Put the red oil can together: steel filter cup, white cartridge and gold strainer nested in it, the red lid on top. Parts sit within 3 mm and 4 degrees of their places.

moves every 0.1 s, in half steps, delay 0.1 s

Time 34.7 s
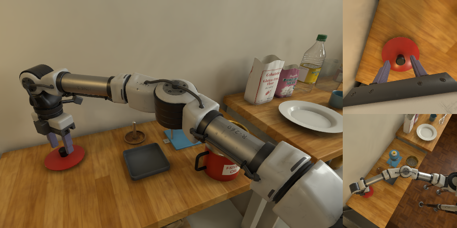C531 R419609372500600500591500459054e506552346

R500518500500500500460
R501508501500500500460
R500504500500500500463
R500500500
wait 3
R506484500
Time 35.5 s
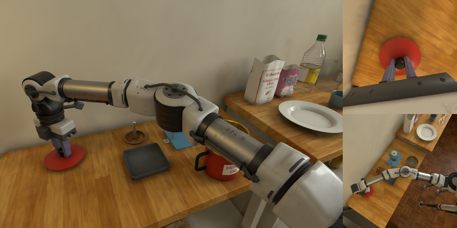C531 R419613372500600500591500459024e506554346

R514468499
R541452500
R568444497
R592442498
R603444494
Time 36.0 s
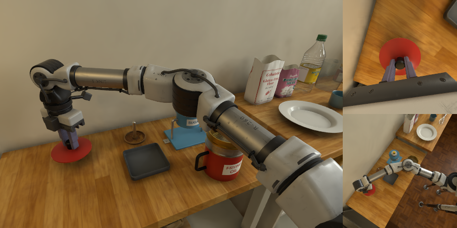C531 R429603372500600501591501459024e515548353

R609448494
R610450495
R610452495
R610454495
R610456495
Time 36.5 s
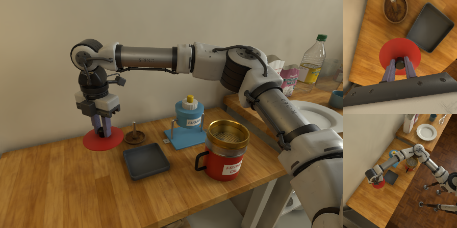C531 R457590370499600501591501459024e544537362

R612458494
R613458495
R613458495
R612458497
R612460497
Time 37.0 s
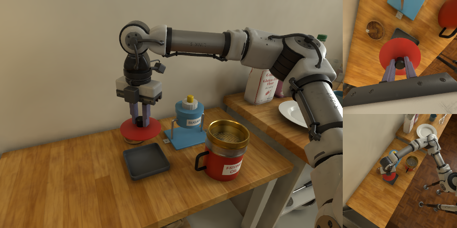C531 R486579369499600501591501459024e573530362

R613462495
R613464495
R613464495
R615466497
R616474495e598506446
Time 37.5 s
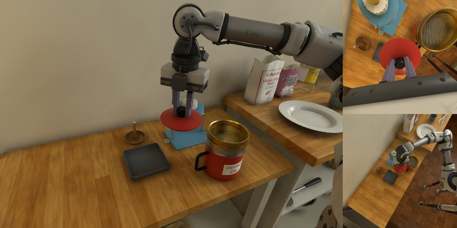C531 R515570368500600501591501459024e600528354

R616482495e595514444
R610494495e587522444
R598506497e578528447
R572518498
R544522500
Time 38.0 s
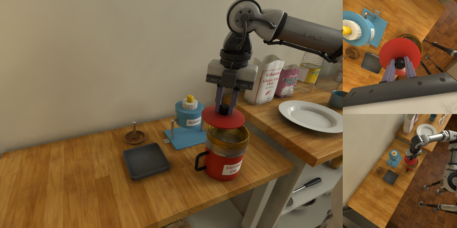C531 R542568367500600500591500459024e623532339

R520520499
R508514500
R503508500
R500504500
hold
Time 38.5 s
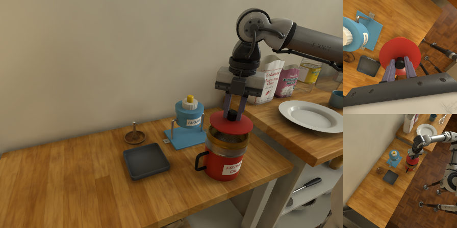C531 R547572366500600500591500459024e629536336

hold
R500500500
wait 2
R499500499
R497502494
R497504492500498500500
R497504492
